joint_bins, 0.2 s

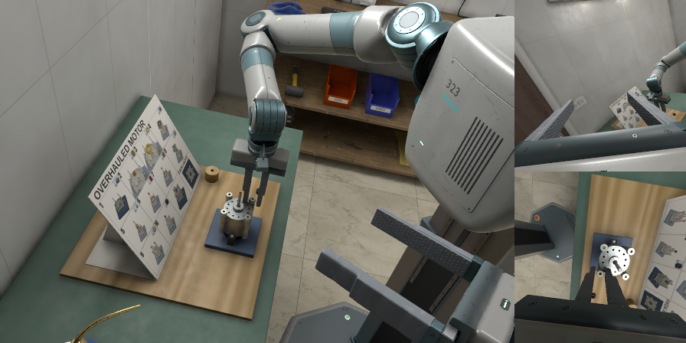R joints 45 60 -75 138 -123 90 17, 362 -276 947, 0 0 -100, 86 -52 0, 23. L joints 30 27 24 143 -85 85 -15, 460 188 1391, 48 -87 -7, -85 -45 -27, 128. Torso joints 876. Base. Camera 730 433 1783, -34 -65 -68, -93 35 13

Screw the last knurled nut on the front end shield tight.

139 129 114 128 128 122 43 46 128 128 128 128 128 128 128 255 128 128 128 128
